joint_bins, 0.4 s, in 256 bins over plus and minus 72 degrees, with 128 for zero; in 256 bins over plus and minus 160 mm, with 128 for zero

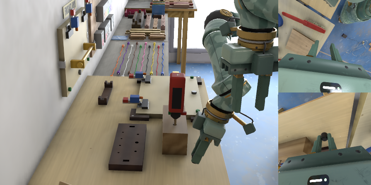R joints 108 -22 -111 68 -121 89 -101, 482 155 52, 33 -8 -94, 23 97 0, 20. L joints 139 63 -105 106 -116 132 -90, 439 341 278, 0 0 -100, -100 -9 1, 38. Torso joints 270. Base. Camera 732 1015 593, -11 -92 -38, -99 11 0

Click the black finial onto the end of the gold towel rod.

131 130 132 141 124 133 136 34 128 128 128 128 128 128 128 89 127 128 128 128
